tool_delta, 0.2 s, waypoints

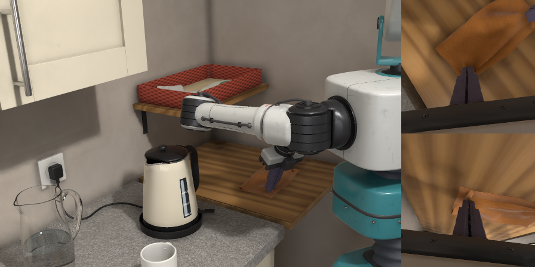R 291 644 1502, -56 79 27, -44 0 -90, 2. L 195 646 1333, -19 90 38, 90 0 44, 2. Base. Camera 672, -1 33 95, 100 4 0

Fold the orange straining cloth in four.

R505500500500500500502 L496501502500500500502 B500500500
